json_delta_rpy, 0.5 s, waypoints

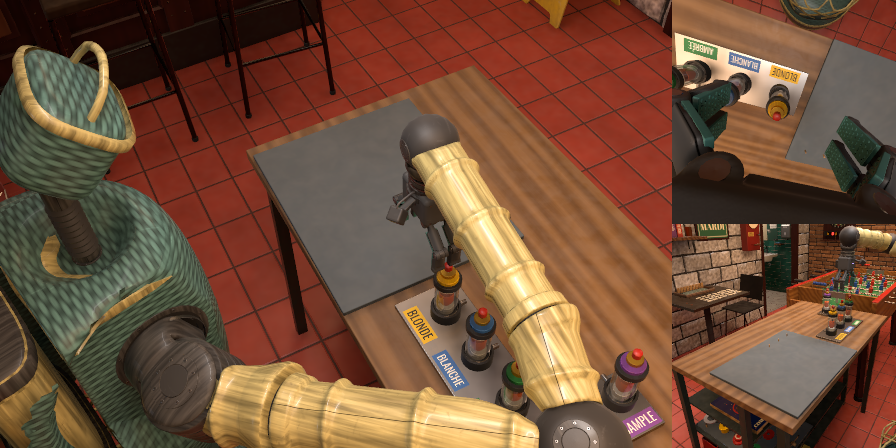R 532 -209 1110, 1 0 -100, 25 97 0, 111. Base. Camera -52 -791 2124, 37 54 -76, 77 -63 -7

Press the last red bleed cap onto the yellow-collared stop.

{"arm": {"position": {"x": -3.3, "y": 0.7, "z": 2.1}, "rotation": {"roll": -0.1, "pitch": 0.2, "yaw": 0.0}}, "base": {"forward": 0.0, "left": 0.2, "turn_left": 0.0}}
